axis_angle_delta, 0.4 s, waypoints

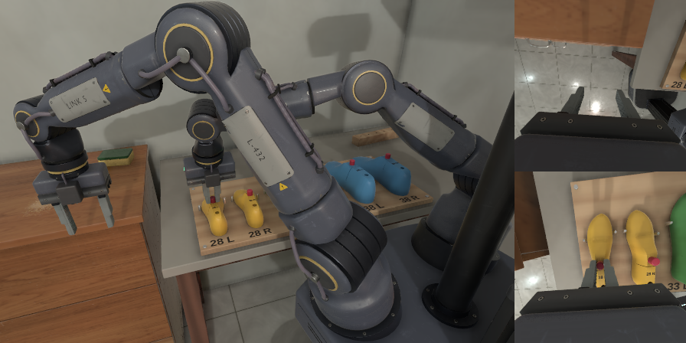R 413 296 84, 21 -3 -98, -18 -98 -1, 13. L 375 560 130, 0 0 -100, -18 -98 0, 60. Base. Camera -195 458 499, 79 -38 -49, -45 -89 -3

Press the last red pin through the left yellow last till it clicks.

right position: 0.0 0.1 -0.6; rotation: 0.46 0.70 0.55 0.9; gripper: 0.0
left position: 0.1 0.1 -0.1; rotation: 0.50 -0.86 0.03 0.7
base: 0.0 0.0 0.0
